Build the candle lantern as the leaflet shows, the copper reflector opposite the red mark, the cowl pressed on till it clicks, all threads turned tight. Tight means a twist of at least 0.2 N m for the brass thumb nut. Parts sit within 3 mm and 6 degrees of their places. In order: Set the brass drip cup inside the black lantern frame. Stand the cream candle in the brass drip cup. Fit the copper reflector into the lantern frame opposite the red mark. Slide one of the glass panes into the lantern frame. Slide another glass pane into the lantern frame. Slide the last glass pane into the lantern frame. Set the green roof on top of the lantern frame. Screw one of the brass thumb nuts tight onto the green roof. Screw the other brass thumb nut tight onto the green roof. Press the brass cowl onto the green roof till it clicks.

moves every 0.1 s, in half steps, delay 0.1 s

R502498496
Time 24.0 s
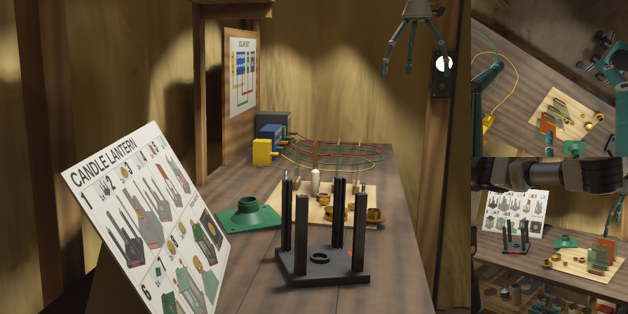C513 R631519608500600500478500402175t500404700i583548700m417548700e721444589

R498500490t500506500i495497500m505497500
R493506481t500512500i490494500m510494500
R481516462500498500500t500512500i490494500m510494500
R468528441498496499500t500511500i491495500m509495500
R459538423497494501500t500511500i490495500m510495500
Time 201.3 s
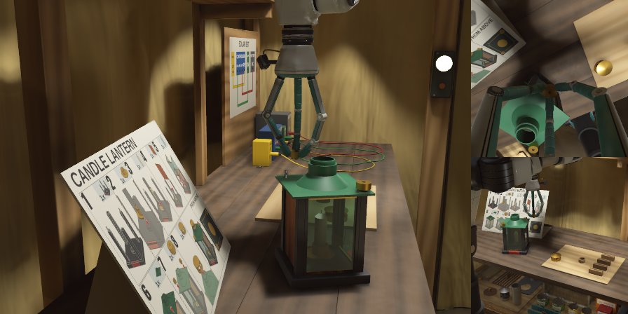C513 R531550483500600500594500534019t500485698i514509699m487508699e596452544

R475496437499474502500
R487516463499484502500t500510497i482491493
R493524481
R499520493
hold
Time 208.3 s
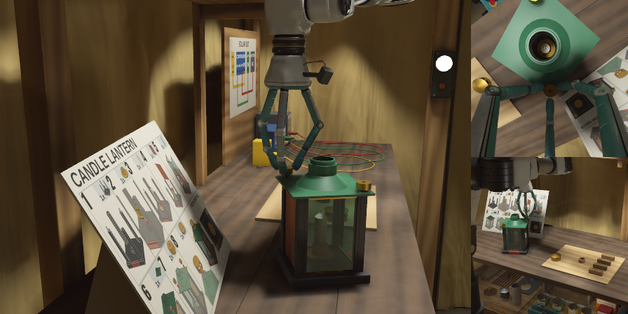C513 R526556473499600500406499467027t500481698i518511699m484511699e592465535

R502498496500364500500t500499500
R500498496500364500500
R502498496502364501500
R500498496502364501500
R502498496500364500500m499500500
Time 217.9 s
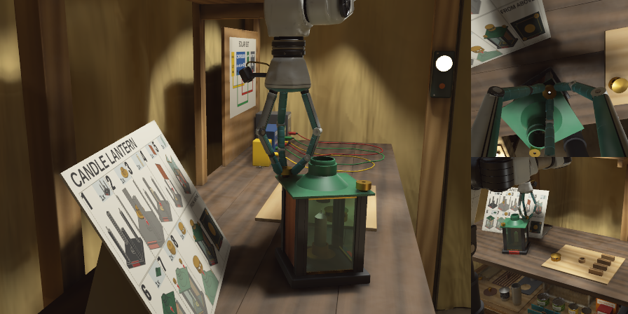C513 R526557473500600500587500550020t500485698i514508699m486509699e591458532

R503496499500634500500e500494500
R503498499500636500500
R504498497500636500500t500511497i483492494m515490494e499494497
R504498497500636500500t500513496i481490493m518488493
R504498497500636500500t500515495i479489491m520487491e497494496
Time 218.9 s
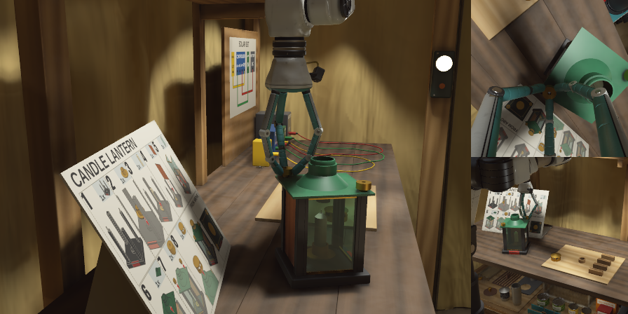C513 R526557473500600500508500400019t500485698i513508699m485508699e591455532

R502498496500636500500t500514495i479488491m520487491
R502498496500636500500t500515495i478488491m521487491e499488493
R502498496500636500500
R502498496500636500500
R502498496500636500500e497494492
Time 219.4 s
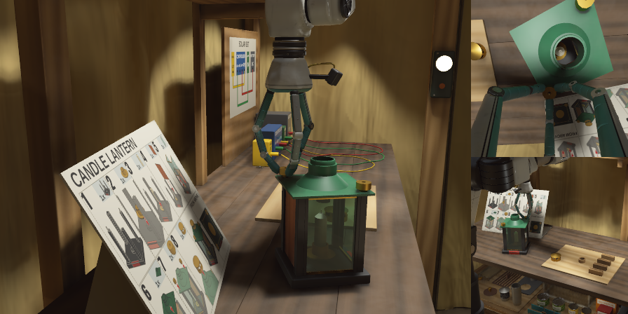C513 R526557472500600500419500441019t500485698i513508699m486509699e591453531

R502498496500636500500
R502498496500634500500e498486490
R502498496500634500500
R502498496500636500500e497486488
R502498496500636500500
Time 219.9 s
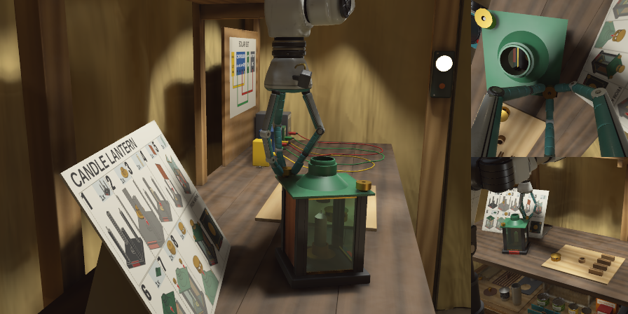C513 R526557472500600500408500538019t500485698i513509699m486509699e590450529

R501498498500636500500i479486491m520485491
R501498498500636500500e498490490
R501498498500634500500t500512496i484490493m515489493
R502498496500622500500t500504499i494497498m505497498e501482489
R502498496500604500500t500499500i500501500m500501500
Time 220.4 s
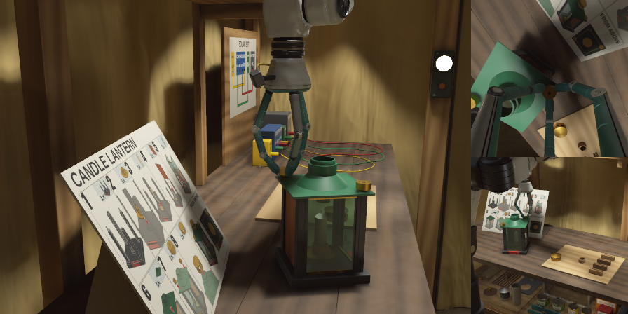C513 R526557472500600500485500599019t500485698i513508699m486508699e590447527

R504496497502566501500i500501500m499501500
R505496498502528501500t500498500i501501500m498500500
R504496497500478500500t500498500i501501500m498500500
R503494499500438500500t500498500i501501500m498500500
R503494499500402500500t500499500e500514509
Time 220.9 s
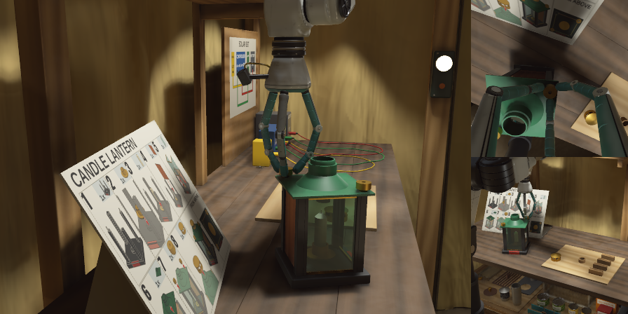C513 R526557472500600500527500596025t500482698i516510700m484510699e590445526

R504494497500382500500
R504496497500370500500t500499500i501501500
R504496495500366500500e500518509
R503498499500364500500t500498501i502500500m499500501
R504498497500366500500t500498501e501516507
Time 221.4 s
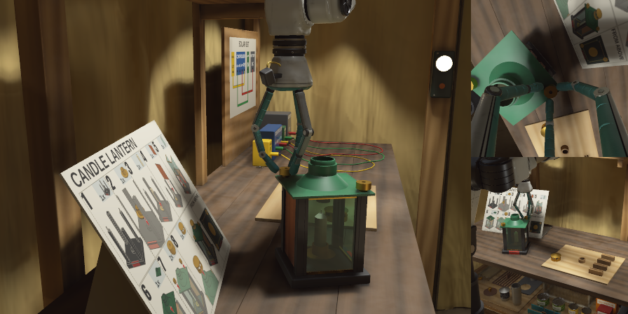C513 R526556472500600500445500584028t500481699i517512700m482511699e590448529

R503498499500366500500m499500500
R503496499500366500500e500512504
R503496499500364500500
R503498499502364501500
R503500499502364501500e500516504
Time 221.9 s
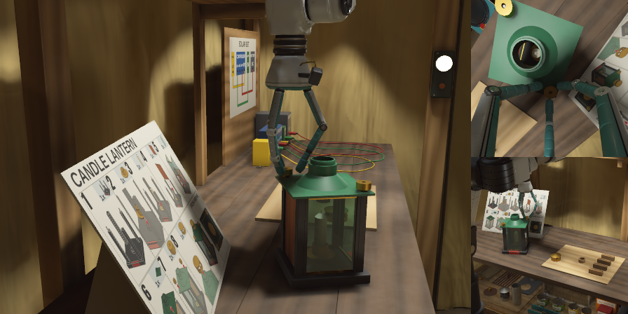C513 R526556472500600500400500497030t500479699i519511700m481511699e591451531

R501498498500364500500
R501498498500366500500e499512502
R501498498500366500500
R503498499502366501500e498506499
R503498499502364501500
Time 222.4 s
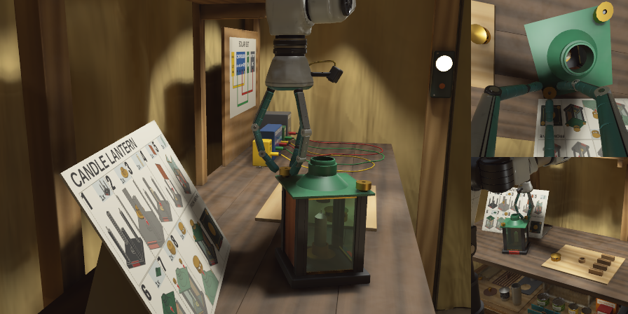C513 R526556473500600500450500413031t500479699i519511700m481511699e591454532

R501498498502364501500
R501500498501364498500e497514501
R501498498500364500500
R499496497500364500500e498506499
R501496498502366501500
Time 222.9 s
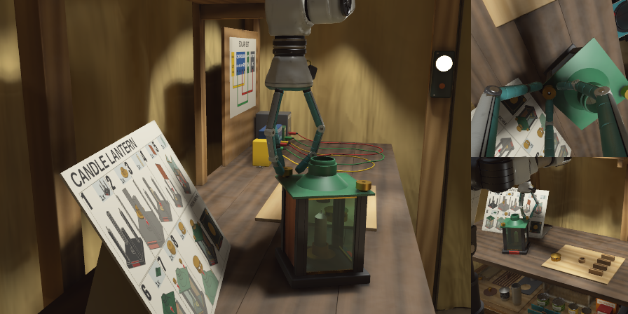C513 R526556473500600500548500412030t500479699i518511699m481511699e591456532

R499496497502366501500
R500498496500364500500e498506499
R502500496500364500500
R502500496500364500500
R502500496500368500500t500503500i498498500m502499500e500510500
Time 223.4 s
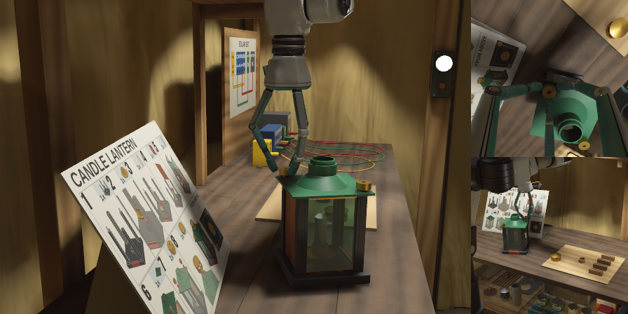C513 R526556473500600500600500495030t500479699i518511699m481511699e591457533

R502502496500378500500t500505500i496497500m504498500
R502502496500396500500t500505500m504498500
R502500496502432501500t500505500i496498500m504498500
Rt500500499i499500500m504498500e501498498
Rt500504499i496498499m504498499
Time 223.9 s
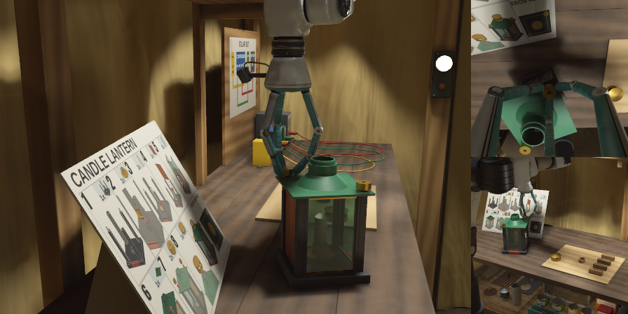C513 R526557473500600500570500571022t500483700i515509700m485509700e591459533

R504498497500498500500t500511496i488493495m512493495
Rt500517495i480488492m519489492
Rt500513496i484491494m516492494
R504498497500506500500t500514495i483490493m517491493
R504498497500532500500t500516494i481489492m520489492
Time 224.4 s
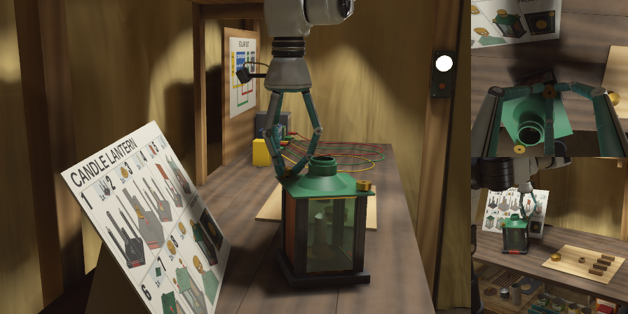C513 R526557473500600500567500574019t500484699i514508699m486508699e591458532

R504498497500564500500t500518494i479488491m522488491
R503498499500598500500i478489491m521487491e499496497
R503498499500618500500i477490491m520486491
R503498499500630500500
R504498497500634500500e499496497
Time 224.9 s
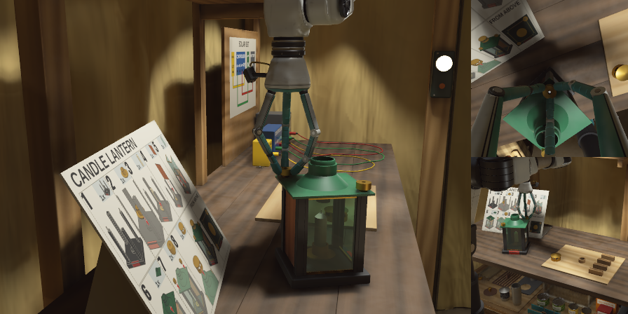C513 R526557472500600500594500533019t500485699i515506699m487509699e591458532

R504498497500636500500
R504498497500636500500
R504498497500636500500i477491491m520485491e499494497
R504498497500636500500
R504498497500634500500
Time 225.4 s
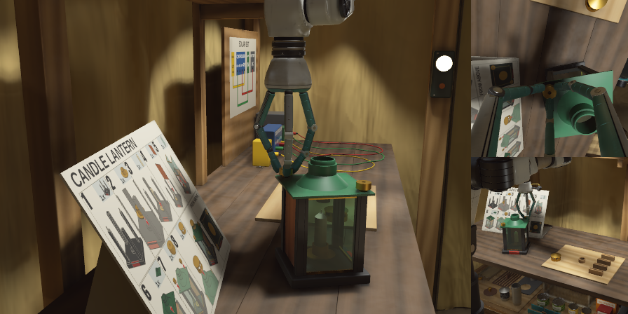C513 R526557473500600500578500437019t500485699i514507699m486508699e591457532

R504498497500634500500e496496494
R502498496500636500500
R502498496500636500500e497492492
R502498496500636500500
R502498496500636500500e497492492
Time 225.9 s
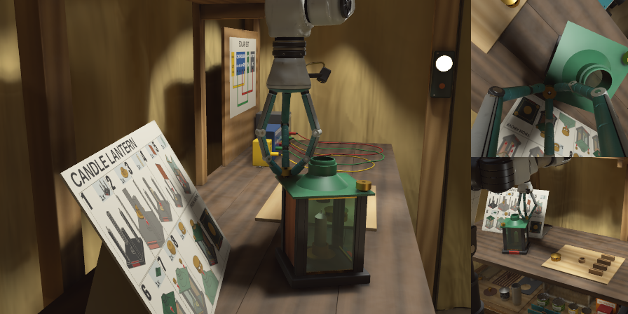C513 R526557473500600500487500401019t500485699i513508699m486508699e591455532

R502498496500636500500
R502498496500636500500
R502498496500634500500e500492496
R501498498500634500500t500517494m522486490
R501498498500634500500e499488493
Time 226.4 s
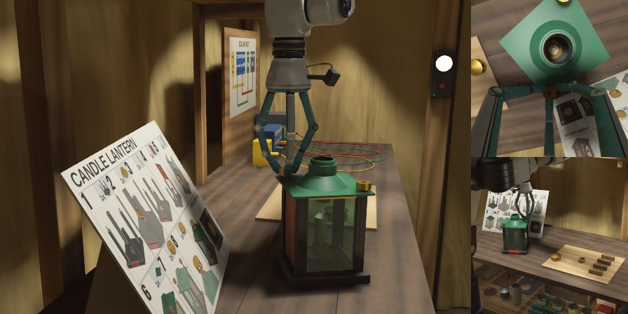C513 R526557472500600500409500459019t500485699i513508699m486508699e591453531

R501498498500636500500t500514496i481492493m518488492
R501498498500636500500t500515495i479490492m521487491
R501498498500636500500t500516495i478490491m522486490e497492492
R503498499500636500500
R503498499502636501500e498486490
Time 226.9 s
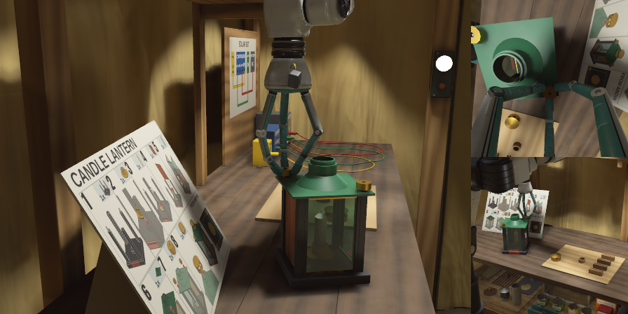C513 R526557472500600500418500557019t500485699i514508699m486508699e590451529

R503498499502636501500
R503498499500632500500t500512496i483492494m517489493e497484488
R503498499499622502500t500504499i494498498m506496498
R503498499499604502500t500499500i500501500m499500500
R504498497500568500500t500499500i501501500m499501500
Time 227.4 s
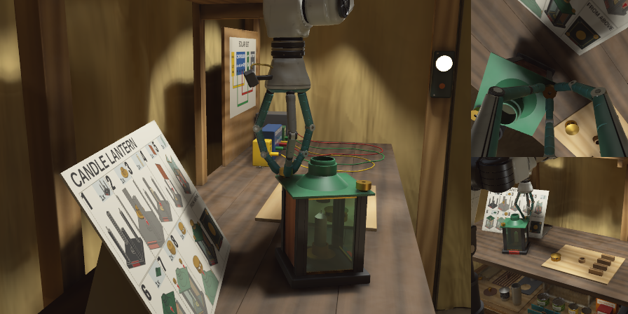C513 R526557472500600500503500600020t500484699i514508699m486508699e590447527

R504498497500528500500t500499500i501501500m498501500
R504498497500478500500t500498500i501502500m498501500
R504496497502438501500t500497500i502502500m497501500e499508502
R504494497502402501500
R502494496500382500500e500512504
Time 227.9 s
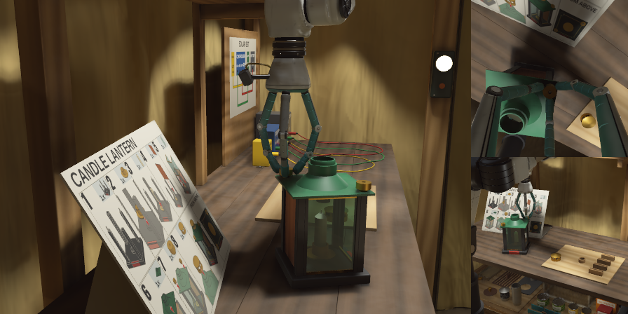C513 R526557472500600500517500599027t500481699i517510699m483510699e590447528

R501494498500370500500t500499500
R501496498500366500500
R501496498500364500500t500499500i500501500e498518504
R502498496502364501500
R502498496502366501500
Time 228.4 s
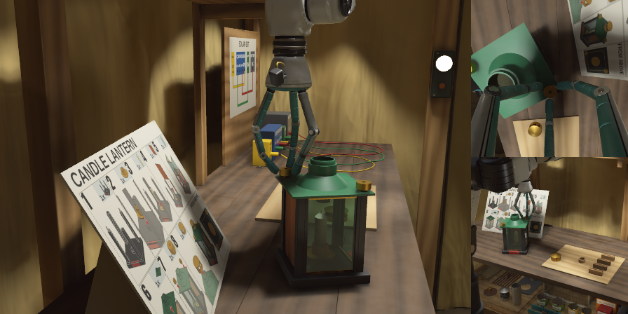C513 R526556472500600500429500571030t500479699i518510699m482510699e591450530

R504498497500366500500i501500500e500514504
R503498499501366498500
R501498498501364498500
R502498496500364500500e499514502
R502498496500364500500
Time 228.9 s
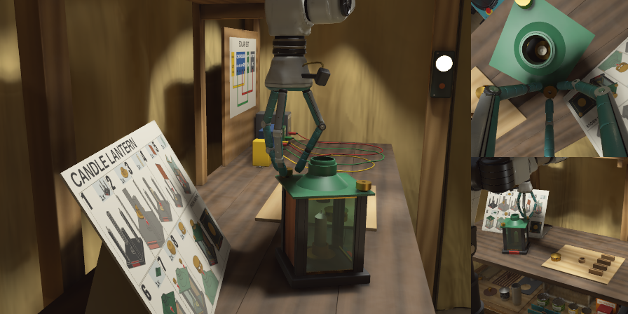C513 R526556472500600500403500477031t500478699i519511700m482510699e591453531

R503498499502366501500
R503498499502366501500e501510503
R501498498500364500500
R501498498500364500500e501508503
R501498498500364500500
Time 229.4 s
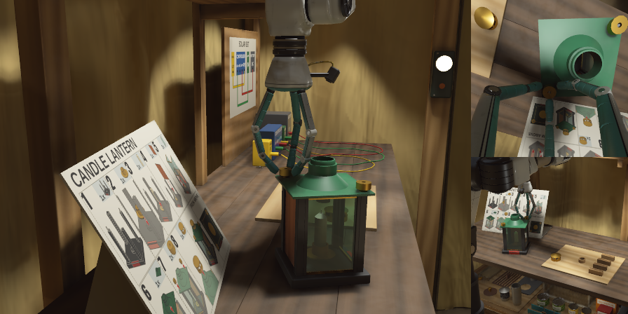C513 R526556472500600500469500405031t500478699i519511700m482510699e591455532

R504498497502366501500e499508502
R504498497502366501500
R502496496502364501500e500506500
R501498498500364500500
R501498498500364500500e497504496
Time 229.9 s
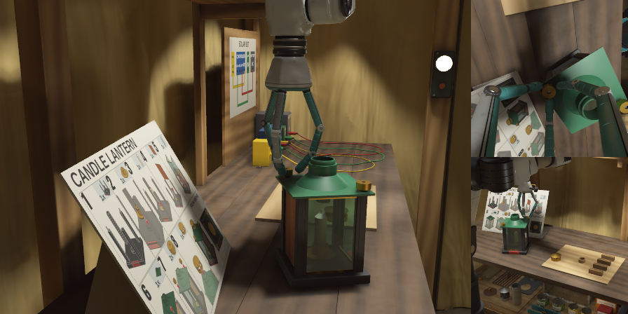C513 R526556473500600500565500424031t500478699i519511699m482510699e591456532

R501500498500366500500
R502498496502364501500
R502498496502364501500e500510500
R504500497500366500500t500502500i498499500m502499500
R501502498500378500500t500504500i496498500m504498500e497508496
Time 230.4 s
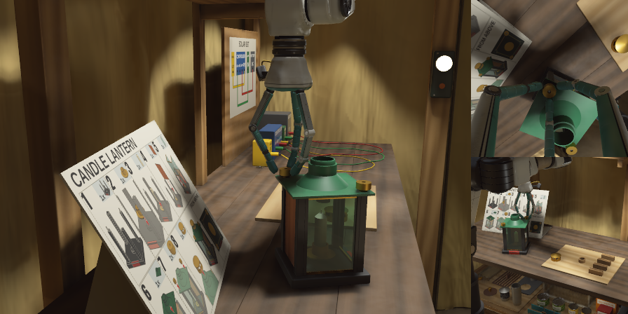C513 R526557472500600500599500516031t500478699i519511699m482510699e591458533

R501502498500398500500t500504500m504498500
R501500498502434501500t500504500i496498500m504498500
R504498497500466500500t500499500i496498500m500501500
Ri500499500m500501500
R503498499500498500500t500507498i493495497m509496497
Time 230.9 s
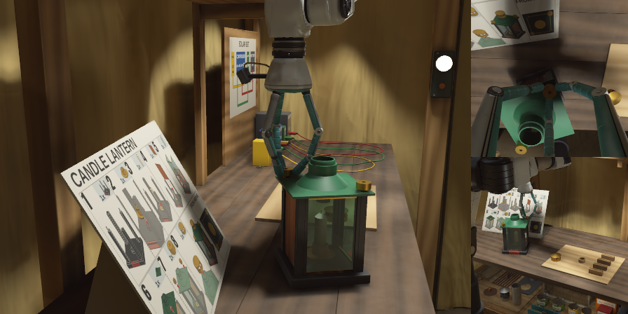C513 R526557472500600500568500574023t500482700i515509700m485508700e591459533

R502498496t500512497i487492495m514492495
R502498496500506500500i488493495
R502498496500532500500t500514495i482490493m518490493
R501498498500564500500t500517494i477487490m522487491
R501498498500596500500t500518493i475486489m523486490e499498497
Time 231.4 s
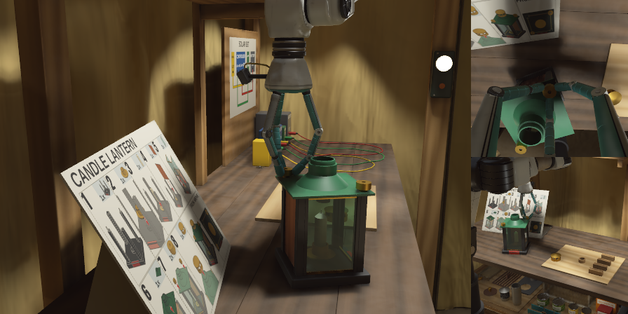C513 R526557472500600500571500571020t500484699i514508699m487508699e591459533

R502498496502616501500
R502496496502628501500
R502498496500632500500e499496497
R504498497500634500500
R504496497500634500500
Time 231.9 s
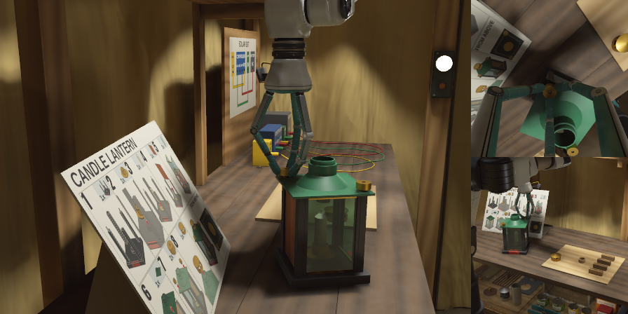C513 R526557472500600500600500495019t500484698i514508699m488508699e591459532

R502498496500634500500t500520493i472485487m526485488e498494495
R502498496500634500500t500519493i474486488m525487489
R502496496500634500500t500522492i470484486m528485487
R502498496500634500500t500518494i475487489m523488490e497496496
R502498496500632500500t500521493i472485487m526486488
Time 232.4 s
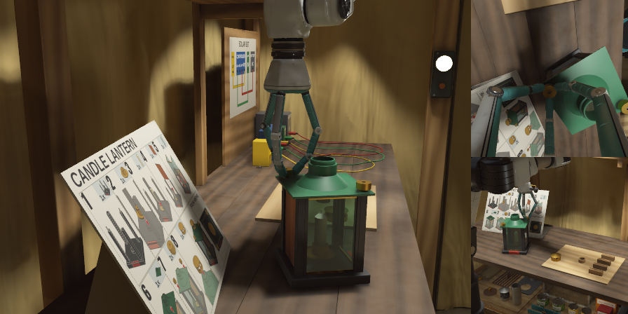C513 R526557472500600500549500413018t500484698i514508699m488507699e591457532

R502496496500630500500t500523491i469483485m530484485
R502498496500620500500t500520493i472485487m526486488
R502498496500606500500t500523491i469483485m529485486
R502498496500588500500t500526490i465482483m532483484
R503498495500576500500
